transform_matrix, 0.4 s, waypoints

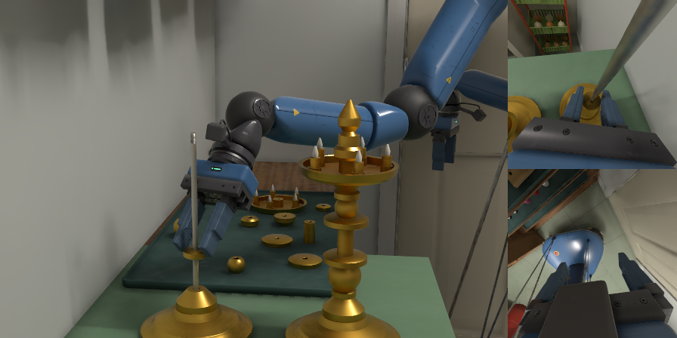R 272 -215 843, 0 0 -100, 0 -100 0, 94. L 348 821 914, -1 71 -71, 100 2 0, 33. Base. Camera -180 1589 1230, 48 -85 -22, -87 -49 0
right matrix: 1.000 0.000 0.000 0.272 0.000 -1.000 0.000 -0.215 0.000 0.000 -1.000 0.843; gripper: 0.094
left matrix: -0.015 1.000 -0.009 0.348 0.706 0.017 0.708 0.821 0.708 0.004 -0.706 0.914; gripper: 0.033
base: 0.000 0.000 0.000

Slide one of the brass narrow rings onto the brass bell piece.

left matrix: -0.015 1.000 -0.008 0.349 0.706 0.016 0.708 0.820 0.708 0.005 -0.706 0.869; gripper: 0.048
